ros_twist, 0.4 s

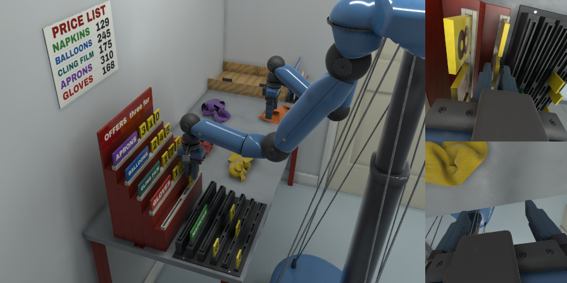R 371 -342 212, 0 0 -100, 0 -100 0, 94. L 560 142 148, 0 0 -100, -100 0 0, 18. Base. Camera 66 1286 1097, 28 -79 -54, -94 -34 1

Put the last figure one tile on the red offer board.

right_twist: {linear: {x: 0.000, y: 0.000, z: 0.000}, angular: {x: 0.00, y: 0.00, z: 0.00}}
right_gripper: {position: 0.094}
left_twist: {linear: {x: 0.001, y: 0.000, z: 0.003}, angular: {x: 0.00, y: -0.01, z: 0.00}}
left_gripper: {position: 0.018}
cmd_vel: {linear: {x: 0.000, y: 0.000}, angular: {z: 0.000}}
